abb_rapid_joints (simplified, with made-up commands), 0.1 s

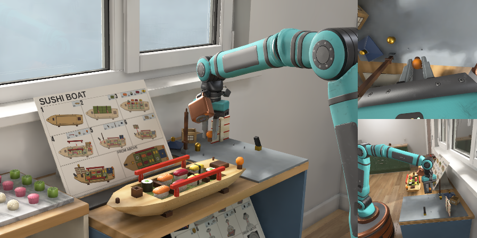R joints 9 17 90 0 72 -124, 809 -125 90, 0 0 -100, -91 -41 0, 23. Camera -448 1062 596, 74 -62 -25, -64 -77 2
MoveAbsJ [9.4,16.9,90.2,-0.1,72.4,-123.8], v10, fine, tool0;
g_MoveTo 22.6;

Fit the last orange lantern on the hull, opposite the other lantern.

MoveAbsJ [6.7,11.2,96.9,-0.1,71.4,-127.6], v300, fine, tool0;
g_MoveTo 16.7;
